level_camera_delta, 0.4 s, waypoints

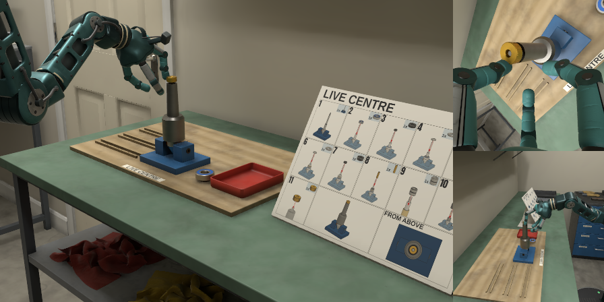R -180 324 1480, 38 84 39, -58 55 -60, 45, tips 0 -34 153, 26 15 153, -26 15 152. Camera 552, 0 32 95, 100 1 0

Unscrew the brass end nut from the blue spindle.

R521499479500502500494t500509498i500500500m500500500
